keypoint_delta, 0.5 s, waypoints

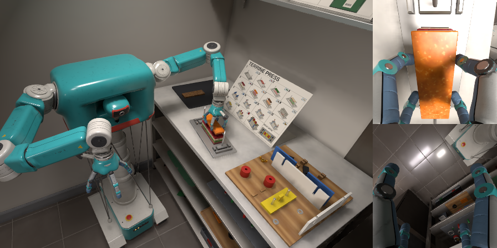R -223 649 486, 0 100 0, 81 0 59, 126, tips 0 -73 123, 72 0 123, 0 72 123, -72 0 123. L 197 736 940, 0 100 -1, -40 0 -92, 76, tips 0 45 123, 45 0 123, 0 -45 123, -45 0 123. Base. Camera 831, 4 62 78, 100 -6 0

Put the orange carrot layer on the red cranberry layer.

R500500500500500500500500500t500500500m500500500 L501519499505501514494501486t500496499i493500499m500507499r506500499 B500500500
